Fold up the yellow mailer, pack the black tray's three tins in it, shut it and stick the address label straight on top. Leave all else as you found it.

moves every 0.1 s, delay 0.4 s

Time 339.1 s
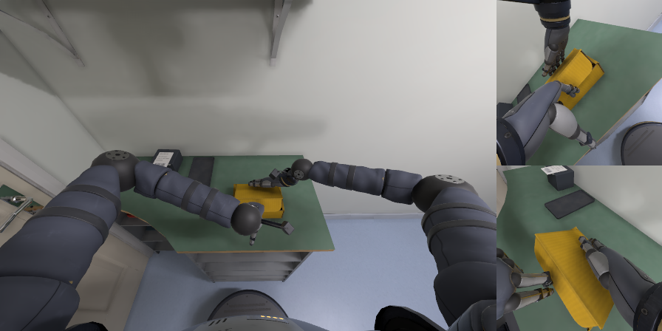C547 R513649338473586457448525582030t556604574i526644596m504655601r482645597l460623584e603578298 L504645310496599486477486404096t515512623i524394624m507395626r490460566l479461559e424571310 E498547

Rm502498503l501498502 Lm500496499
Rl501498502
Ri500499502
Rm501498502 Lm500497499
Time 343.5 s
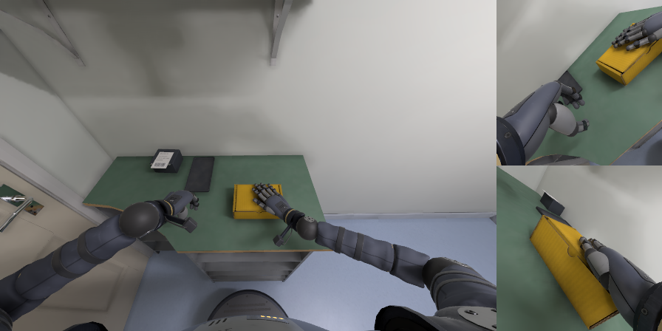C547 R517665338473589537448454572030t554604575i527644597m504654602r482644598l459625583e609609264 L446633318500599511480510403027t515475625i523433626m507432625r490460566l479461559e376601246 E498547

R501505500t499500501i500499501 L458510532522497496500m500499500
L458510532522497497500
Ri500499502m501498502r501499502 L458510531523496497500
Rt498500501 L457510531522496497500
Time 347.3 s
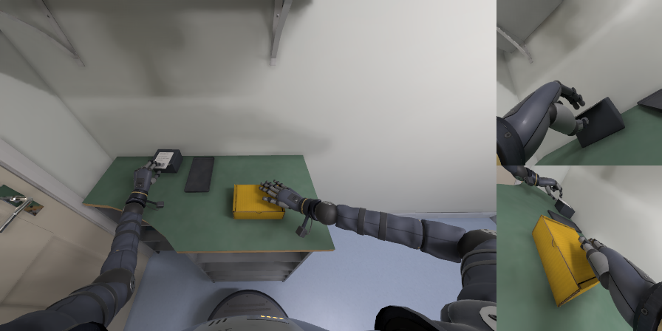C547 R528658338472593525431463562030t556604575i527644597m504653602r483643600l459625583e620587273 L389649382503542591499591458024t515473625i523434626m507434625r490460566l479461559e415625261 E498547

R536492508496481494500
R543490510496477493500e491476515 Lt500497500i500503500m500501500
R533492507497482494500r500499500e494488509 Lt500494500i500506500m500505500
R515498502r500503496e497496504 Lt500494500i500506500
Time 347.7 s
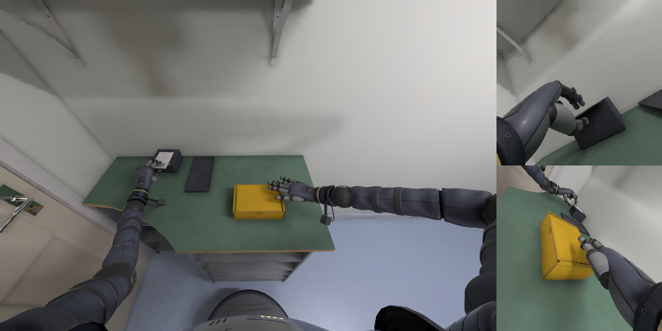C547 R541654341473595516417469546030t556604575i527644597m504654602r483639604l459625583e621567283 L389649384503542591499591458024t515473625i523434626m507434625r490460566l479461559e415624264 E498547

R502500500499498499500e499499501 Lt500495500i500506500m500505500
Lt500495500i500506500m500505500
Lt500495500i500506500m500505500
Lt500495500i500507500m500505500
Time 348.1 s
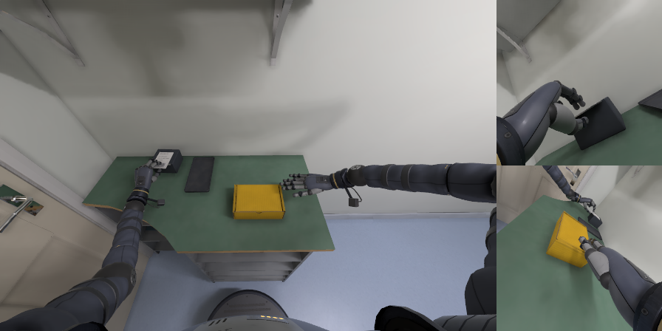C547 R557651344479598505405478521030t555604575i527644597m504654602r482641602l459625583e618556288 L389649384503542591499591458019t515470625i524437626m507435625r490460566l479461559e415624264 E498547

Lt500495500m500505500
Rr500499500 Lt500495500i500501499m500505500
Rr500503496 Lt500497498i499506498m500501499
Lt501488495i498509496m499504497r500500498l500500499
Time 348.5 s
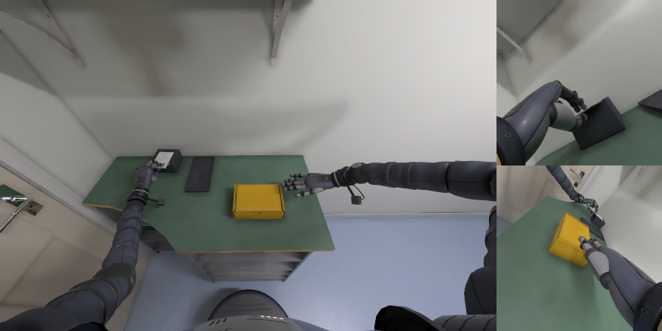C547 R558650344479598504404479520030t555604575i527644597m504654602r483642601l459625583e618556288 L389649384503542591499591458006t515464625i524444626m507442625r490460566l479461559e415624264 E498547

Lt502480491i497512495m499507495r500500497l500500497
Lt503476490i496513495m499508496
Lr500500497l501499497
L500503497r500500497
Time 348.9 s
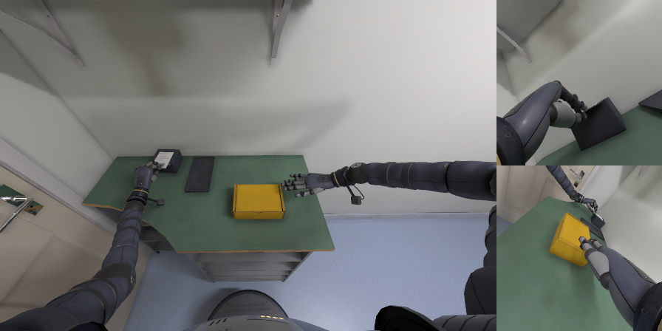C547 R557650344479598504404479520030t555604575i527644597m504654602r483640603l459625583e618556288 L388649384503542591499591458000t515462625i524447626m507446626r490460566l479461559e415624264 E498547

L500503494l501499498
L500502491t503479491r500500497l500500498
Rr500499500 L500501489
R500499498r500503496 L499497484i497514494m500508495r500499497l500500498
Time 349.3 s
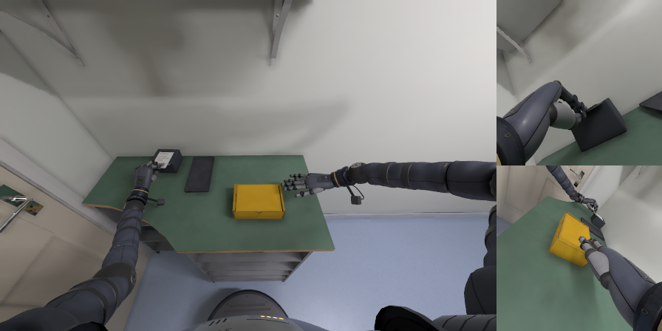C547 R557650344479598504404479520030t555604575i527644597m504654602r483642601l459625583e618556288 L388648384503541591499591459000t515460624i523449626m506448624r490460563l479460556e415624264 E498547

L498492482
L498483481
L498472481t502481492r500499498l500499498
Rr499503496 L500464480
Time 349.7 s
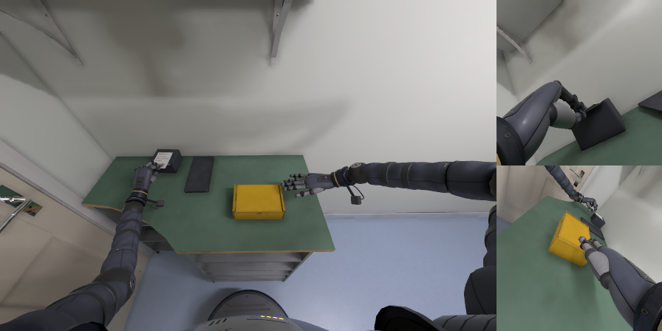C547 R557651344479598504404479520030t555604575i527644597m504654602r483641602l459625583e618556288 L389648381503542591499591458000t515459624i523448626m506447624r490460559l479460554e415625260 E498547

L500461479
L501472485
L500488494
hold
